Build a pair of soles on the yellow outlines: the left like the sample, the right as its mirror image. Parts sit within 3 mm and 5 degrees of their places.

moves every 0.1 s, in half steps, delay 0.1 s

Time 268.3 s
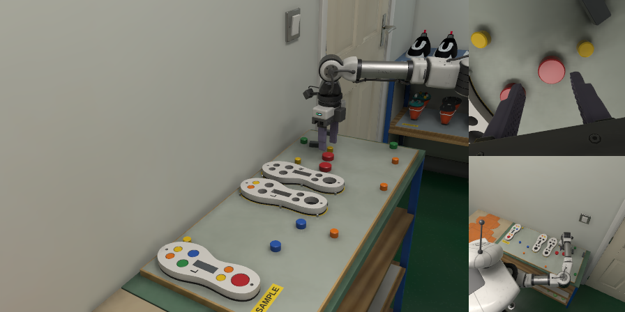C526 R564641546500600498565502576052e650586522

hold
R500502500
R500514500
R500526500
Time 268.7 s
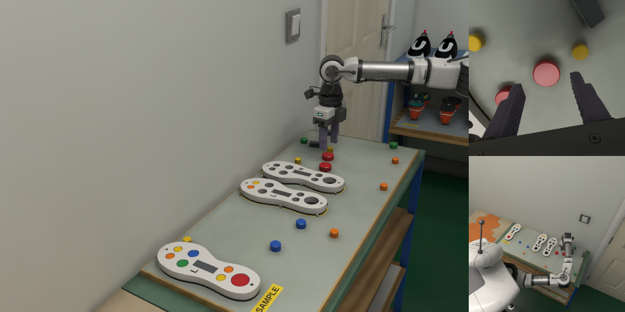C526 R564642546500600498565501576052e651587522

R500532500
R500530500
R499526498
R499522498
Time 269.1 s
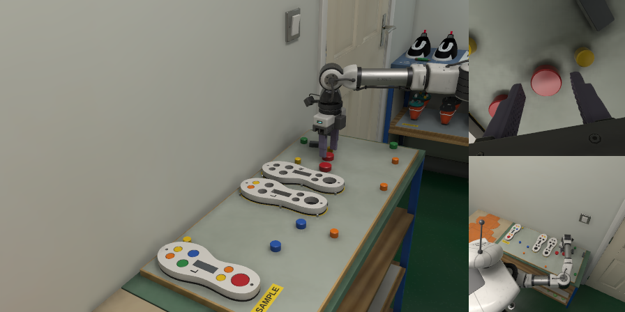C526 R564649546500600498565501576052e651590522

R500514500
hold
hold
R500500500502500499474
hold
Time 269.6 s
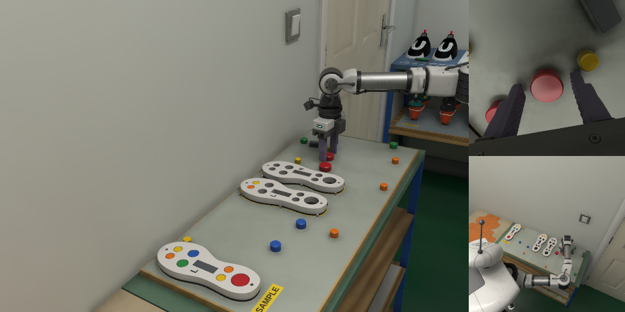C526 R564650546500600499565501576052e651590522

hold
hold
hold
hold
